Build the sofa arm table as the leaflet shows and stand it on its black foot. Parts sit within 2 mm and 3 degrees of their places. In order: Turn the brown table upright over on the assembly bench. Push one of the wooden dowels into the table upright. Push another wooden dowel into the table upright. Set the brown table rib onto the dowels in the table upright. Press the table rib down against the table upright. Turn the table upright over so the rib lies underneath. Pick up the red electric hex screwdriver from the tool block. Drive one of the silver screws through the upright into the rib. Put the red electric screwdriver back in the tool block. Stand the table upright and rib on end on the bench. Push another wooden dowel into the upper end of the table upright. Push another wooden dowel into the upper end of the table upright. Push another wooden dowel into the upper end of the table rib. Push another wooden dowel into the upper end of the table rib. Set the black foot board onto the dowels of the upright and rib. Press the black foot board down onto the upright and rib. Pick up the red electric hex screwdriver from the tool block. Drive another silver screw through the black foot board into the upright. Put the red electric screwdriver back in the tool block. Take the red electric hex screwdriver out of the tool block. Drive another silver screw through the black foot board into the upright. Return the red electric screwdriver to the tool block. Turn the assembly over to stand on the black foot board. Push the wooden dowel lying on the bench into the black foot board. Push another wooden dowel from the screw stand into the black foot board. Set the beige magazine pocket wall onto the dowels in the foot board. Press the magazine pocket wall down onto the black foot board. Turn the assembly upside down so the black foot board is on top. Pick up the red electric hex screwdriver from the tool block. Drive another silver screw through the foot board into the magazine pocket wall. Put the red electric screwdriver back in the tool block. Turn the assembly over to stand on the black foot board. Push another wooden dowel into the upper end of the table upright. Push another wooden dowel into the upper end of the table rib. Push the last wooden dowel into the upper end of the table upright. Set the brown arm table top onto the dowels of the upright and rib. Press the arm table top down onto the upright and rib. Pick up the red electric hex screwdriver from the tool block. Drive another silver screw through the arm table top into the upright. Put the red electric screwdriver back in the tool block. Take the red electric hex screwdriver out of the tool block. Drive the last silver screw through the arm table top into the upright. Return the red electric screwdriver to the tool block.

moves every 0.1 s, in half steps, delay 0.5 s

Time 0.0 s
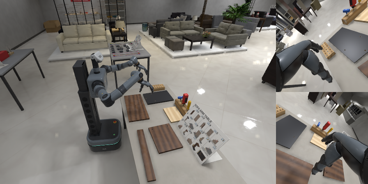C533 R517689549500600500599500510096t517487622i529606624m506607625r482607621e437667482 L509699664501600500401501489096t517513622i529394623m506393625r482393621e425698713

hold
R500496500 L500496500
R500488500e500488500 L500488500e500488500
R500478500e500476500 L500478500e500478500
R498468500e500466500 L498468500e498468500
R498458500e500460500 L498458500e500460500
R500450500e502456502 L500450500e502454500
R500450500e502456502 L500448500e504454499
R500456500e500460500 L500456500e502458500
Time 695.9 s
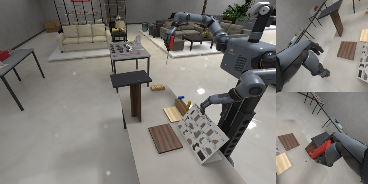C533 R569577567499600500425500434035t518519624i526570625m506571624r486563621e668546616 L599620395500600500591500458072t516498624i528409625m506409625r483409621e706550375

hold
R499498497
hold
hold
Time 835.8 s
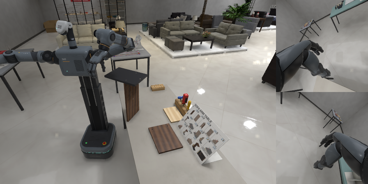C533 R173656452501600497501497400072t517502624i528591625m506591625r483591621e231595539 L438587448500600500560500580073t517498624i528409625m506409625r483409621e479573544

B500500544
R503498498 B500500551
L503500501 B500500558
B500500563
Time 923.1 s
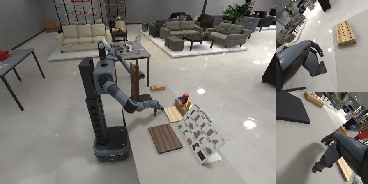C533 R548753543501600501558498582093t517492623i529601625m506602625r482602621e484665460 L507728684500600500423500437007t517470607i525437609m506456575r487460567e417626686

hold
Ri500501500
Rt515508502i501508498m500503500r500501500
Rt546536497i502518492m500517498r499508498
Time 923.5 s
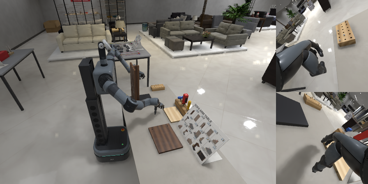C533 R548748543501600501558498582093t517492623i529601625m506602625r482602621e484661458 L507728684500600500423500437007t517470607i525437609m506456575r487460567e417626686

Rt559565480i504533479m500536489r498516495
Rt541585460i504532477m500543480r497533484
Rt501581454i502521483m500528485r497530483
Ri501508492m500514489r498520486
Rt481524486i500503496m500507493r499510491
Rt489508497i500503496r499507493
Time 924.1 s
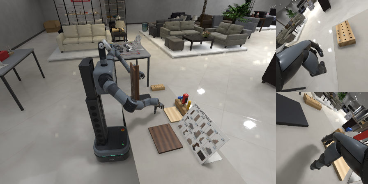C533 R548748543501600501558498582087t547509624i530613620m506612624r482606620e485661459 L507728684500600500423500437007t517470607i525437609m506456575r487460567e417626686

Rt494504498 B500500501
B500500511
B500500528
R499498502t501500500 L497500501 B500500547
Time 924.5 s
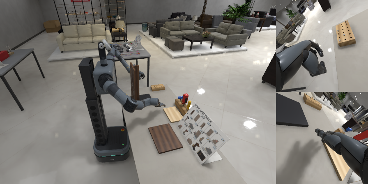C533 R548748543501600501558498582033t570594578i533640600m506647607r479637604e485661459 L507728684500600500423500437007t517470607i525437609m506456575r487460567e417626686

R498498506 L496502505 B500500557
B500500557
B500500547
Rt498501500 B500500531
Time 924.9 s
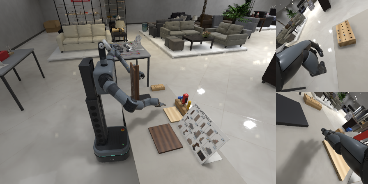C533 R548748544501600501557498582028t559603574i533642597m506652602r478644597e485661459 L506728684500600500423500436007t517470607i525437609m506456575r487460567e416626686

Rt498501500 L502496497 B500500511
R503500495 L505498496
Rt500500499
Rt501500500
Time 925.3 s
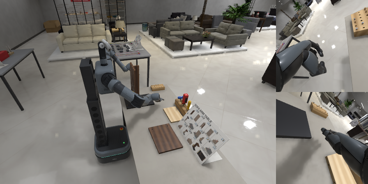C533 R548747570501600501542499591029t561602574i533643596m506652602r478644597e503662476 L482728700500600500436500424007t517470607i525437609m506456575r487460567e392625686

Rt499500500
hold
hold
E497499
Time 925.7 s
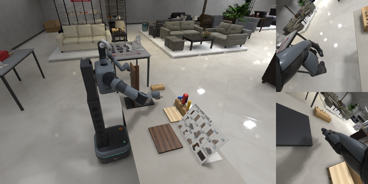C533 R548748574500600501538499592028t560603574i533643596m506652602r478644597e504661478 L477728702500600500438500421007t517470607i525437609m506456575r487460567e389626686

E479496
E449491
E419487
E402484
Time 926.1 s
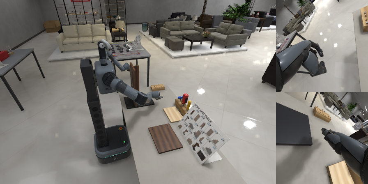C533 R548747574501600501539498592028t558603574i533643596m506652602r478644597e504661478 L478728702500600500438500421007t517470607i525437609m506456575r487460567e390626686

E406484
E430488
hold
hold
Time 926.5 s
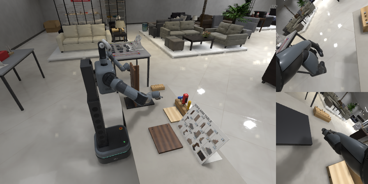C533 R548747574501600501539498592028t558603574i533643596m506652602r478644597e504661478 L478728702500600500438500421007t517470607i525437609m506456575r487460567e390626686

hold
hold
hold
hold
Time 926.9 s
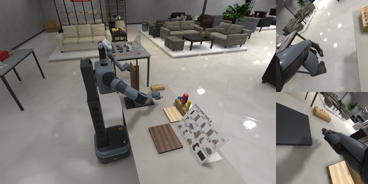C533 R548747574501600501539498592028t558603574i533643596m506652602r478644597e504661478 L478728702500600500438500421007t517470607i525437609m506456575r487460567e390626686

hold
R530498472498512508500
R558498445496526516500
R569496433496532520500
R569498433496530522500
R569496435494530520500
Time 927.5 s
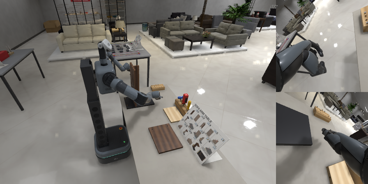C533 R548747574501600501538498592028t558603574i533643596m506652602r478644597e504661478 L478728702500600500438500421007t517470607i525437609m506456575r487460567e389626686

R567496437494530520500
R565496435494530520500
R567496433494530518500
R567498435494530518500
